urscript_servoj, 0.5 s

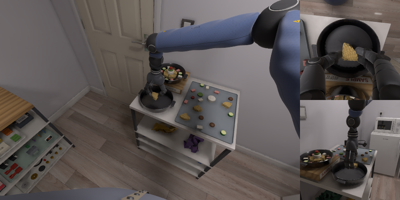R joints 99 -2 -113 84 -68 11 92, 744 200 90, 0 0 -100, 11 99 0, 38, tips 0 -32 176, 15 24 178, -15 33 178. Torso joints 727. Camera 133 24 741, 63 22 -75, 32 -95 0
servoj([1.7222, -0.0273, -1.9749, 1.4668, -1.1833, 0.1907, 1.6062])
rq_move(191)
set_thumb([0.000, -0.032, 0.176])
set_index([0.015, 0.024, 0.178])
set_middle([-0.015, 0.033, 0.178])
set_torso([0.727])

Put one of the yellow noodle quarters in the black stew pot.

servoj([1.7053, -0.0656, -1.9659, 1.4248, -1.1889, 0.1823, 1.6323])
rq_move(216)
set_thumb([0.000, -0.027, 0.175])
set_index([0.015, 0.021, 0.176])
set_middle([-0.015, 0.028, 0.177])
